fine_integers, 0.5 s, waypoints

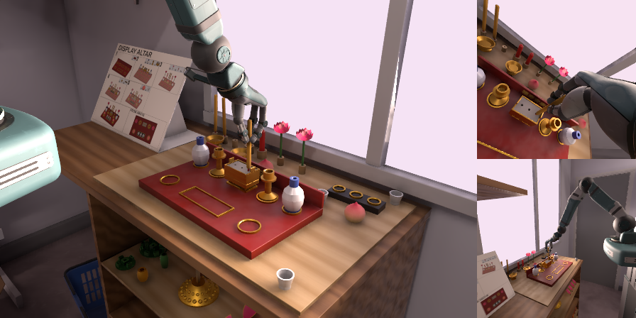R 575 -159 166, 2 3 -100, 93 -37 1, 0, tips 15 39 124, 25 54 126, 6 51 124. Base. Camera -196 -553 509, 80 43 -42, 48 -88 1
57522,-15899,16593,-25904,-17570,-584,0,1493,3882,12399,2494,5434,12589,569,5130,12427,0,0,0

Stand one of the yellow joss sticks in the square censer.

57463,-15993,16221,-25950,-17457,-649,0,1494,3838,12347,2445,5390,12541,669,5527,12473,-5,0,3
